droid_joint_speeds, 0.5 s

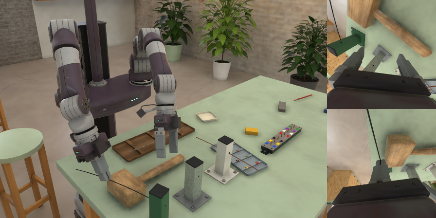R joints 23 29 14 91 30 30 -63, 546 -335 941, 39 10 -91, -26 96 0, 2. L joints -29 47 8 62 5 36 50, 602 -128 961, 37 -27 -89, -33 86 -39, 94. Torso joints 658. Base. Camera 1143 -645 1491, -66 61 -45, 67 74 1

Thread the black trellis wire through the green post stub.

[-0.01, 0.03, -0.01, -0.04, -0.02, 0.01, 0.03, 0.95, 0.00, 0.00, 0.00, 0.00, 0.00, 0.00, 0.00, 0.00, 0.000, 0.000, 0.000, 0.000]
